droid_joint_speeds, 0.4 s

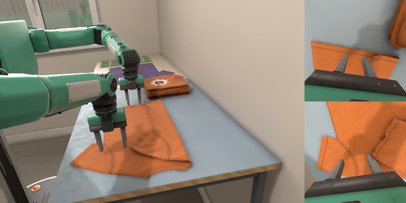R joints 95 66 -112 129 -100 75 -23, 430 -299 35, 0 1 -100, 100 -7 0, 66. L joints 89 22 -102 99 87 -78 -16, 548 32 32, -1 0 -100, 100 -6 -1, 43. Torso joints 534. Base. Camera 461 -898 428, 17 90 -40, 97 -22 -9

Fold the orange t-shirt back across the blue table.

[0.02, 0.07, 0.03, 0.25, -0.03, 0.09, 0.17, 0.55, 0.02, 0.08, 0.02, 0.35, -0.04, -0.04, 0.27, 0.69, 0.000, 0.000, 0.000, 0.000]
